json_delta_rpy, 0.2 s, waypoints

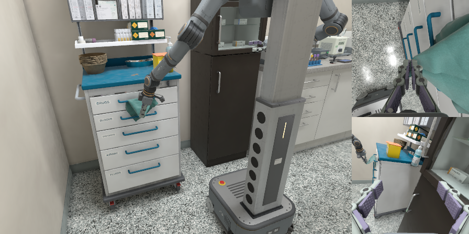R 416 -211 1117, 43 90 -7, 88 -40 26, 106. L 293 600 799, 31 26 -92, 95 -17 27, 3. Camera -858 805 1297, 86 -31 -41, -35 -94 -3

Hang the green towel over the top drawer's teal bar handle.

{"right": {"position": {"x": 0.0, "y": 0.3, "z": 0.1}}, "left": {"position": {"x": 4.5, "y": 0.0, "z": -7.0}, "rotation": {"roll": 0.1, "pitch": -0.6, "yaw": 0.0}, "grip": 0.04}}
